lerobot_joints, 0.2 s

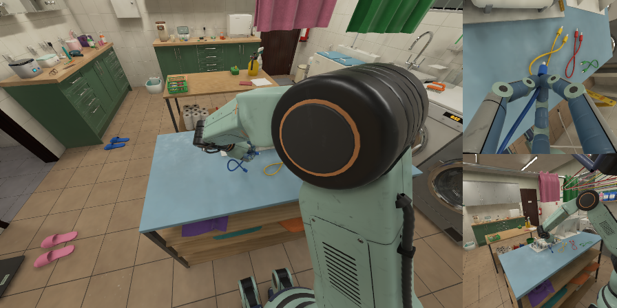R joints -24 18 104 123 -67 8, 483 23 152, 27 -68 -68, -71 -62 33, 1, tips 0 -8 147, 6 3 148, -7 8 148. Torso joints 220. Base. Head -12 46. Camera 55 194 609, 68 -14 -72, -20 -98 0
{"j1.pos": -24.4, "j2.pos": 17.8, "j3.pos": 103.6, "j4.pos": 122.8, "j5.pos": -67.3, "j6.pos": 7.7, "grip.pos": 1, "thumb_x.pos": 0.0, "thumb_y.pos": -7.6, "thumb_z.pos": 147.3, "index_x.pos": 6.3, "index_y.pos": 3.1, "index_z.pos": 147.8, "middle_x.pos": -6.9, "middle_y.pos": 7.9, "middle_z.pos": 147.8, "t1.pos": 220.1, "forward.pos": 0.0, "left.pos": 0.0, "turn_left.pos": 0.0, "pan.pos": -11.5, "tilt.pos": 45.8}

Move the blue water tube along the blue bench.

{"j1.pos": -24.6, "j2.pos": 21.8, "j3.pos": 98.1, "j4.pos": 127.2, "j5.pos": -74.6, "j6.pos": 11.3, "grip.pos": 0, "thumb_x.pos": 0.0, "thumb_y.pos": 1.7, "thumb_z.pos": 142.5, "index_x.pos": -4.9, "index_y.pos": -3.3, "index_z.pos": 140.9, "middle_x.pos": 3.0, "middle_y.pos": -1.9, "middle_z.pos": 140.9, "t1.pos": 220.1, "forward.pos": 0.0, "left.pos": 0.1, "turn_left.pos": 0.0, "pan.pos": -11.5, "tilt.pos": 45.8}
